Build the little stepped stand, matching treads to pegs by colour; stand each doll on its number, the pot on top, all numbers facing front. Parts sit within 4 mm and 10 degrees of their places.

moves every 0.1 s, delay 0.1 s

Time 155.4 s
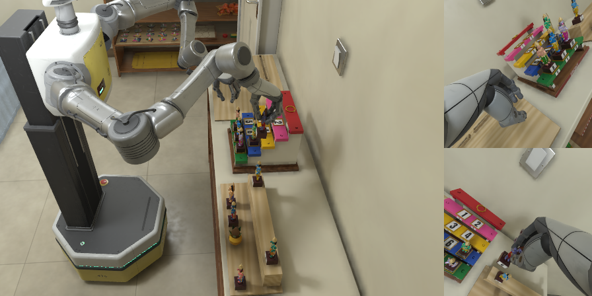C543 R536681482496600494600505507009t516538634i525562635m507563635r489557631e449653424 L509734574520598493409521535027t515471634i525428635m506427635r489427631e458664670

R499494559497500501500t501511497
R490497558497500501500
R482504555497500501500e520496535
R479512550497499502500t501512496
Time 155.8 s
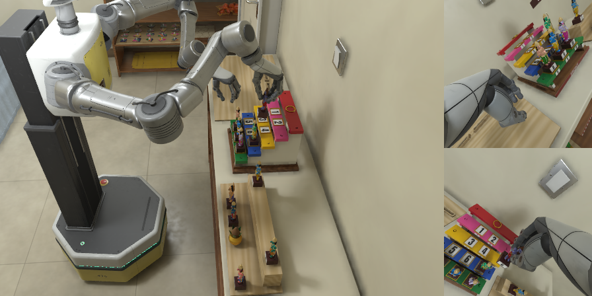C543 R537680506493599490600507507009t516538634i525562635m507563635r489557631e462652440 L509734574520598493409521534027t515471634i525428635m506427635r489427631e458664670

R483529539497499502500t501512496
R492543527t501512496
R499548514t501511497
R502542505
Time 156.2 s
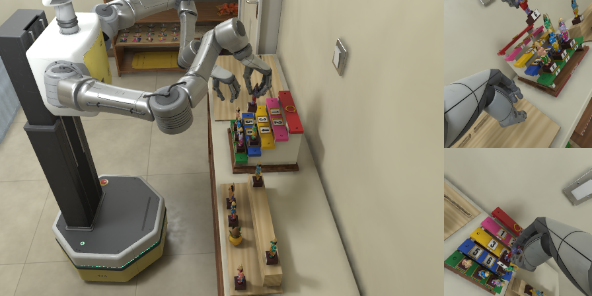C543 R531691523491599486599510507008t516538634i525562635m507563635r489557631e468655450 L509734575520598493409521534027t515471634i525428635m506427635r489427631e457664670

R502526501500500500500
R500511500
hold
hold
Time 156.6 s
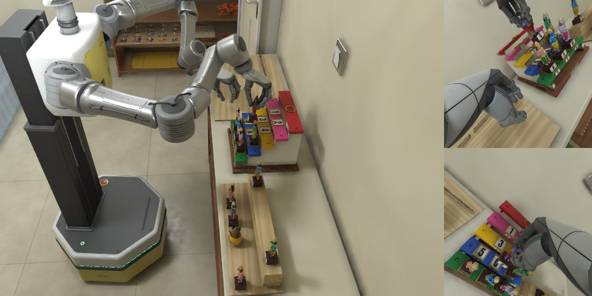C543 R533703525491599486599510507009t516538634i525562635m507563635r489557631e469663451 L509734574520598493409521535027t515471634i525428635m506427635r489427631e457664670

hold
hold
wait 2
R499499498
hold
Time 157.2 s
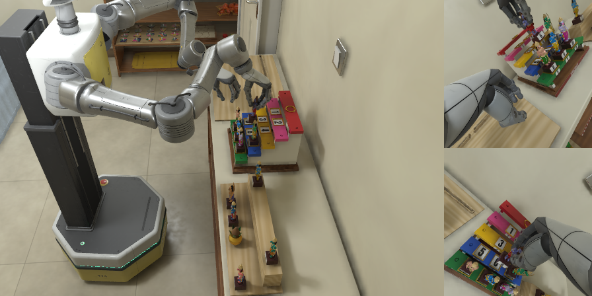C543 R533703525491599486599510507009t516538634i525562635m507563635r489557631e469663451 L509734574520598493409521534027t515471634i525428635m506427635r489427631e457664671

R498499498
R498499499
hold
R499500499
R498506499499497501500e500501499
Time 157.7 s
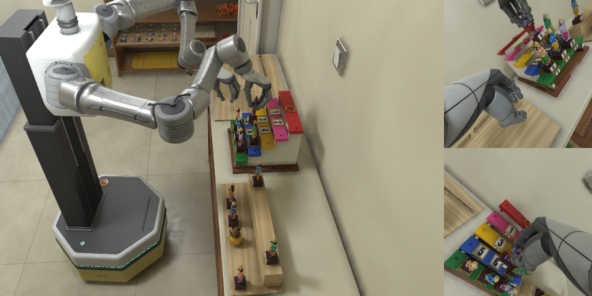C543 R532703524491599486599510507009t516538634i525562635m507563635r489557631e469663451 L509734574520598493409521535027t515471634i525428635m506427635r489427631e457664670

R497514498498494501500e500505497
R497521498499494501500e500512498
R498525499e500514499
R499519500500499500500e500512501
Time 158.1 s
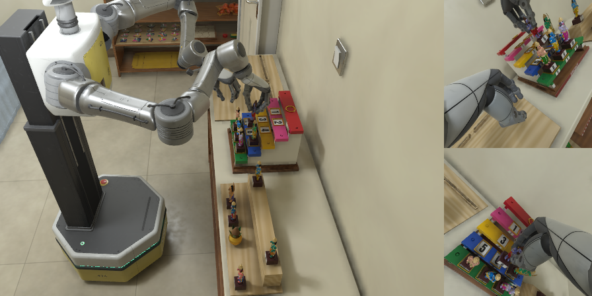C543 R532709524491598484599511513009t516538634i525562635m507563635r489557631e468665450 L509734574520598493409521535027t515471634i525428635m506427635r489427631e457664670

R500510500e500507501
R501503503
R502502504
R500498501504500497500
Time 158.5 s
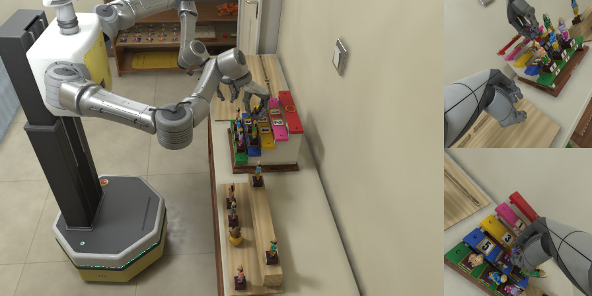C543 R532715524491598484598512514008t516538634i525562635m507562635r489557631e468668450 L509734574520598493409521535027t515471634i525428635m506427635r489427631e457664671

R495500494508500493500
R491502489510500491500
R491502490510500492500
R494501494507500495500
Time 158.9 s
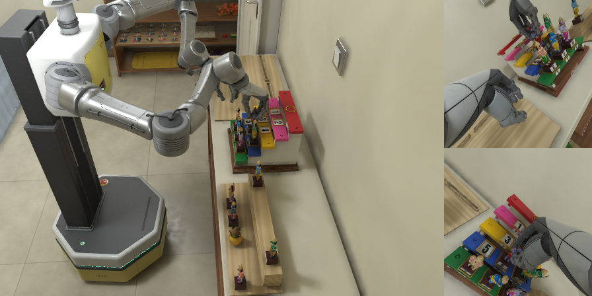C543 R532715523499600492599502514008t516538634i525562635m507562635r489557631e465671444 L509734574520598492409521535027t515471634i525428635m506427635r489427631e457664671

hold
R499500500
hold
hold
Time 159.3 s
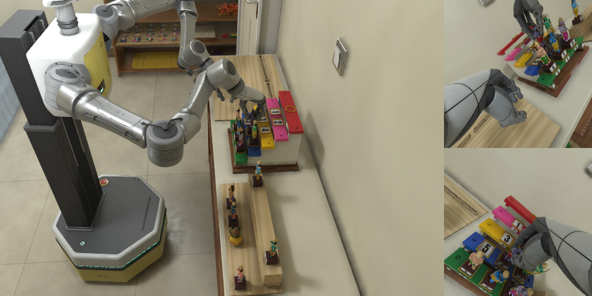C543 R531716522503600498599497514008t516538634i525562635m507562635r489557631e462674440 L509734574520598493409521534027t515471634i525428635m506427635r489427631e457664671

hold
Rt501507498i499496499m500497499
R499498499t500501500i500499500m500499500
Rt500499500i500501500m500501500r500501500
hold
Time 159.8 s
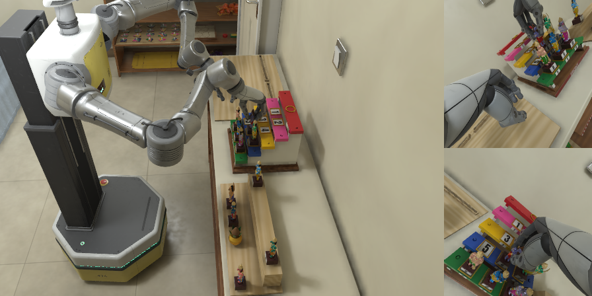C543 R531716522503600498599497514010t516536634i525563635m507563635r489557631e462674440 L509734574520598493409521535027t515471634i525428635m506427635r489427631e457664671

Rt500499500i500501500m500501500r500502500
Ri500501500m500501500r500502500
Rt499496500i500504500m500504500r500505500
R499497500t499493500i500508500m500508500r500509500
R499489500r500513500
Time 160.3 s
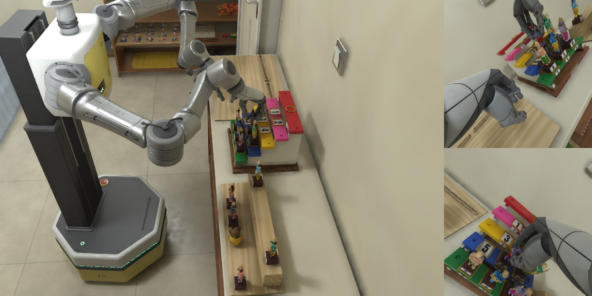C543 R531715522503600498599497514014t516534634i525565635m507565635r489560631e462674439 L509734574520598493409521535027t515471634i525428635m506427635r489427631e457664671

R499478500
R498468499t500499500
R497462496m499501500
R492462485
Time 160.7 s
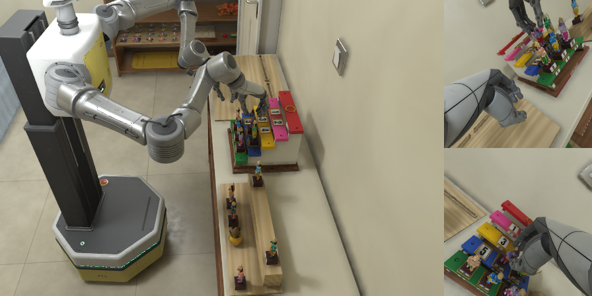C543 R531708522503600498599497514027t515529634i525572635m507572635r489573631e463670440 L509734574520598493409521535027t515471634i525428635m506427635r489427631e457664671

R488467472500501500500e486479478
R483481459500502501500e478485469
R480494451500502501500e470492461
R479506447
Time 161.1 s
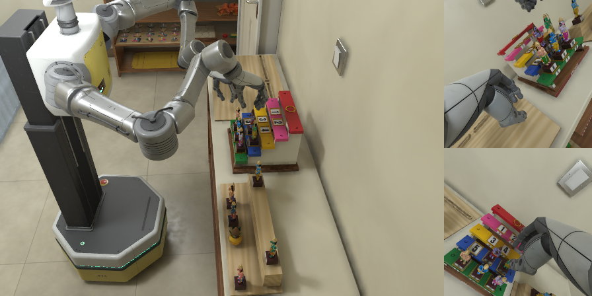C543 R526695512503600498599497513028t515528634i525572635m506573635r489573631e457662431 L509734574520598492409521535027t515471634i525428635m506427635r489427631e457664671

R481511447501501501500
R482515448
R483517449500501501500
R485518449
